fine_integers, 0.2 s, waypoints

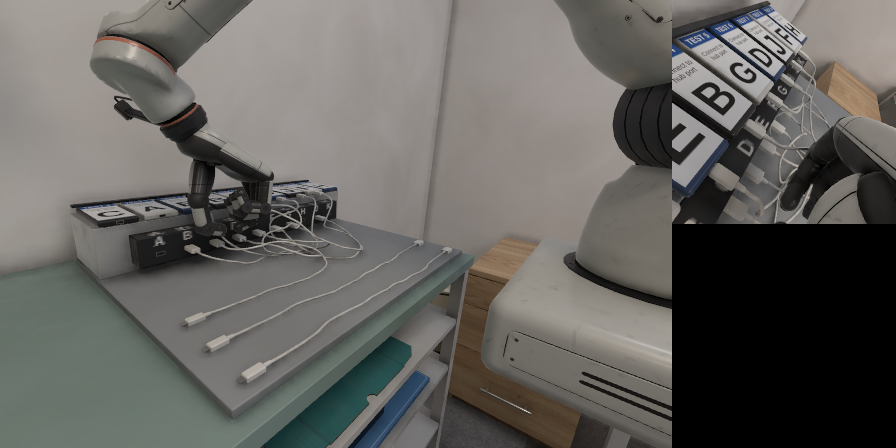R 614 185 71, -2 2 -100, 0 -100 -2, 4, tips 25 48 155, 25 85 157, 9 62 105, -14 57 94, -30 56 85. Base. Camera 123 486 254, 62 -74 -27, -76 -65 5
61389,18454,7081,-31226,57,249,355,2491,4846,15478,2518,8496,15668,897,6167,10525,-1379,5696,9359,-2988,5565,8501,0,0,0

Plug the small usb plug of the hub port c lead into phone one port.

59794,18705,7569,-31270,-1991,294,349,2482,4843,15475,2482,8413,15634,869,6231,10507,-1386,5685,9359,-3008,5566,8424,17,3,-2
